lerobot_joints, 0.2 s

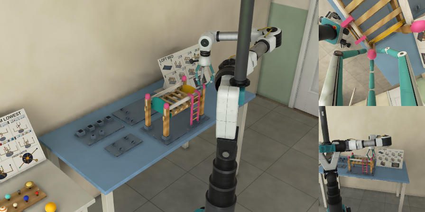R joints 72 125 -77 121 -82 82 -90, 198 -529 229, 0 0 -100, -6 -100 0, 37, tips 0 -26 199, 21 12 200, -21 12 199. Torso joints 376. Base. Camera -35 1464 1296, 21 -83 -52, -97 -25 0
{"j1.pos": 72.3, "j2.pos": 125.3, "j3.pos": -76.9, "j4.pos": 121.0, "j5.pos": -82.3, "j6.pos": 82.0, "j7.pos": -89.9, "grip.pos": 21, "thumb_x.pos": 0.0, "thumb_y.pos": -25.6, "thumb_z.pos": 198.8, "index_x.pos": 21.0, "index_y.pos": 12.1, "index_z.pos": 199.6, "middle_x.pos": -20.9, "middle_y.pos": 12.1, "middle_z.pos": 199.4, "t1.pos": 375.6, "forward.pos": 0.0, "left.pos": 0.0, "turn_left.pos": 0.0}

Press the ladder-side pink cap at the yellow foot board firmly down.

{"j1.pos": 72.3, "j2.pos": 125.3, "j3.pos": -76.9, "j4.pos": 121.0, "j5.pos": -82.3, "j6.pos": 82.0, "j7.pos": -89.8, "grip.pos": 34, "thumb_x.pos": 0.0, "thumb_y.pos": -35.6, "thumb_z.pos": 199.8, "index_x.pos": 31.0, "index_y.pos": 17.9, "index_z.pos": 199.6, "middle_x.pos": -30.9, "middle_y.pos": 17.9, "middle_z.pos": 199.4, "t1.pos": 375.6, "forward.pos": 0.0, "left.pos": 0.1, "turn_left.pos": 0.0}
